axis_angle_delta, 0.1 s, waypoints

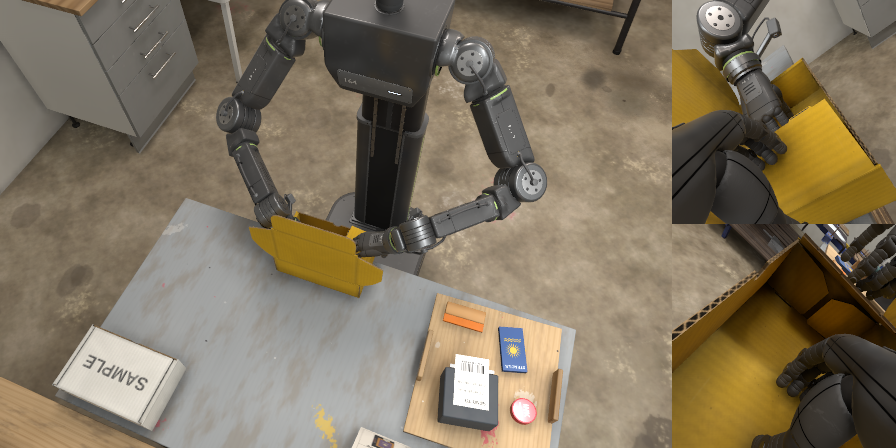R 451 -44 875, 1 0 -100, 4 100 0, 44, tips 13 11 104, 17 68 105, 3 68 105, -10 68 102, -23 70 92. L 433 109 961, -6 -8 -100, -17 98 -7, 66, tips 13 -1 104, 17 -80 105, 3 -78 105, -11 -79 102, -23 -78 91. Base. Camera 1042 275 2109, -49 -20 -85, -37 93 -1

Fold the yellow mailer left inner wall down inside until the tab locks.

right position: -0.2 -0.2 -0.8; rotation: -0.79 0.59 -0.18 0.7; gripper: 4.8; thumb: 0.0 -0.2 0.0; index: 0.0 0.3 0.1; middle: 0.0 0.0 0.1; little: 0.0 0.0 0.0
left position: 0.5 -0.8 -2.0; rotation: 0.19 -0.48 -0.86 5.6; gripper: 6.8; thumb: 0.0 0.1 0.0; index: 0.0 -0.2 0.0; middle: 0.0 -0.1 0.0; ring: 0.0 0.0 0.0; little: 0.0 -0.2 -0.1
base: 0.0 -0.1 0.0
